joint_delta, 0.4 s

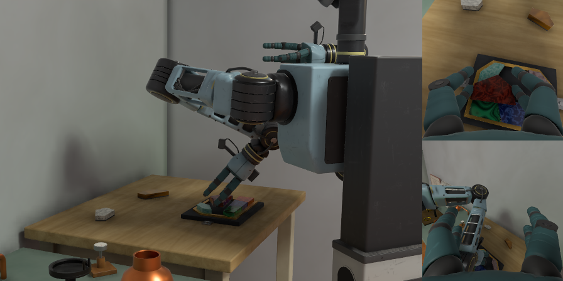R joints 33 -11 -11 143 62 -95 74, 334 31 427, 22 97 -7, 95 -20 23, 112, tips 19 -66 131, 19 66 131, -19 66 131, -19 -66 131. L joints 98 25 -122 130 -116 103 73, 367 183 66, 38 54 -75, 82 -57 0, 62, tips 19 39 131, 19 -39 131, -19 -42 131, -19 42 131. Torso joints 712. Base. Camera -1039 833 464, 90 -41 -16, -41 -91 1

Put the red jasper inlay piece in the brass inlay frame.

R499500500500500501499500 L500502499491506487487506t500503500i500497500m500515499r500485499 B500500500
